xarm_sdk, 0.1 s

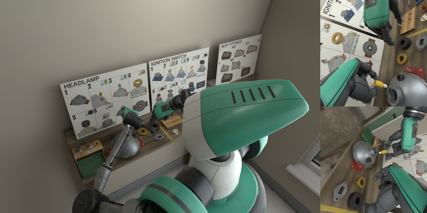R 447 -208 129, 38 -17 -91, 47 88 3, 44, tips 15 7 124, 15 87 125, 6 44 74, -10 40 66, -22 39 60. L 513 -52 158, 44 10 -89, -49 86 -14, 3, tips 14 -33 124, 22 -58 126, 6 -44 65, -9 -41 58, -21 -40 52. Base. Camera -73 428 901, 49 -60 -63, -75 -66 5
right.set_servo_cartesian([447.1, -208.0, 129.2, 178.1, 24.7, 151.4])
right.set_gripper_position(388)
right.move_thumb(15.3, 6.5, 124.0)
right.move_index(15.0, 86.8, 125.3)
right.move_middle(6.0, 43.8, 74.3)
right.move_ring(-10.0, 40.3, 66.1)
right.move_little(-21.7, 39.0, 59.7)
left.set_servo_cartesian([512.6, -52.1, 157.6, -170.9, 25.3, -146.3])
left.set_gripper_position(23)
left.move_thumb(13.9, -33.1, 123.7)
left.move_index(22.1, -57.5, 125.7)
left.move_middle(6.3, -44.0, 64.6)
left.move_ring(-9.5, -40.8, 57.6)
left.move_little(-21.2, -39.7, 52.4)
base.move(0.0, 0.0, 0.0)

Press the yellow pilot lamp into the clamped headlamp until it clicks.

right.move_middle(6.0, 43.8, 74.4)
right.move_ring(-10.1, 40.4, 65.5)
right.move_little(-21.5, 39.0, 59.7)
left.set_servo_cartesian([496.6, -73.9, 150.9, -171.0, 24.9, -147.6])
left.set_gripper_position(0)
left.move_thumb(19.2, -53.3, 116.6)
left.move_index(19.8, -37.5, 116.9)
left.move_middle(6.3, -44.5, 63.5)
left.move_ring(-10.0, -41.3, 57.0)
left.move_little(-20.8, -39.7, 52.3)
